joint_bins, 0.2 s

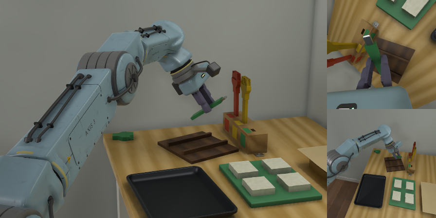R joints -5 66 -6 29 -54 93 -100, 802 -50 124, 16 -52 -84, -96 10 -25, 18. Torso joints 454. Camera -421 -431 528, 88 36 -31, 37 -93 -1

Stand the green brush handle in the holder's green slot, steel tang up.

127 131 120 125 117 117 120 1 128
